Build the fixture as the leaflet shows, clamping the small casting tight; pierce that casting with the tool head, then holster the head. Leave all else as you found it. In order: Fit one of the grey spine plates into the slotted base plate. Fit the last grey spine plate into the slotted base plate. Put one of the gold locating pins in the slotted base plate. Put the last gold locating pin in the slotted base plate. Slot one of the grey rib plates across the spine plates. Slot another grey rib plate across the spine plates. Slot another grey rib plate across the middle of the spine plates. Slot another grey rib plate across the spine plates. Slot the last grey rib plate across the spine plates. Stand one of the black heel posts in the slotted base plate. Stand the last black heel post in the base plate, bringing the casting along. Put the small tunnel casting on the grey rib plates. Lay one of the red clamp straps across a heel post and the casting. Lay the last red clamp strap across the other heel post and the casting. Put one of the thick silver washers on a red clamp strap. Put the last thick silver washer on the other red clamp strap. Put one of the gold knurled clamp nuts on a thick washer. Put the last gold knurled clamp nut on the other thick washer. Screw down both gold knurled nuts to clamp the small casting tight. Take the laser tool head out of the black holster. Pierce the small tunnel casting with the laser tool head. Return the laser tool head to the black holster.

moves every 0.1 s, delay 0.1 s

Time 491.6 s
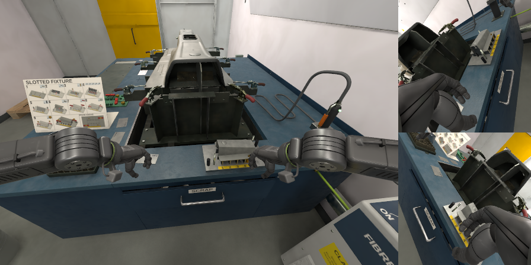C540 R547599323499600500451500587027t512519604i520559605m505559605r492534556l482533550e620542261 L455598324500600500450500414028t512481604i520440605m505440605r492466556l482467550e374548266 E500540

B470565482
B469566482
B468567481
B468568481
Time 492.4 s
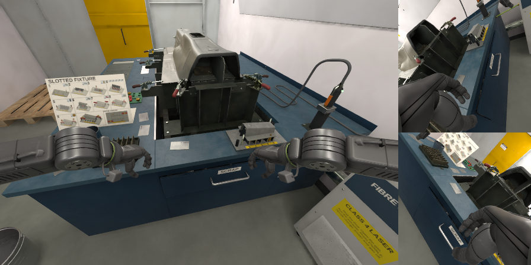C540 R547599323499600500451500587027t512519604i520559605m505559605r492534556l482533550e619542262 L455598324500600500450500414028t512481604i520440605m505440605r492466556l482467550e374548266 E500540

B468568481
B469567481
B469565482
B470564482
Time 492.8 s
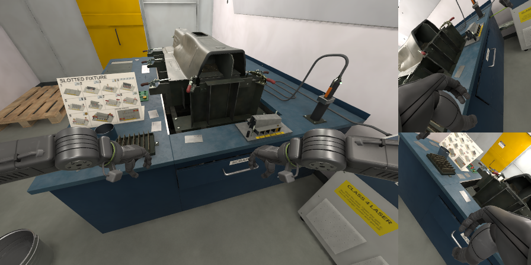C540 R547599323499600500451500587027t512519604i520559605m505559605r492534556l482533550e620542262 L455598324500600500450500414028t512481604i520440605m505440605r492466556l482467550e375548266 E500540

B471562482
B471560483
B472558484
B474556484
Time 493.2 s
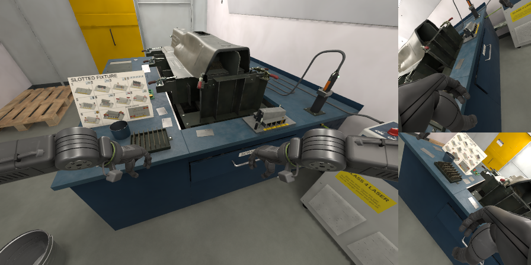C540 R547599323499600500451500587027t512519604i520559605m505559605r492534556l482533550e620542262 L455598324500600500450500414028t512481604i520440605m505440605r492466556l482467550e375548266 E500540

B475553485
B476549486
B478546487
B480543488
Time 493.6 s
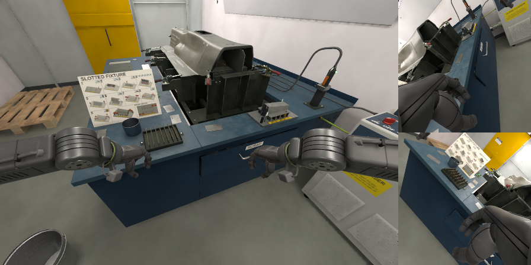C540 R548599323500600500451500587027t512519604i520559605m505559605r492534556l482533550e621542263 L455598324500600500450500414028t512481604i520440605m505440605r492466556l482467550e376548267 E500540

B481540489
B483536490
B485532491
B486528492
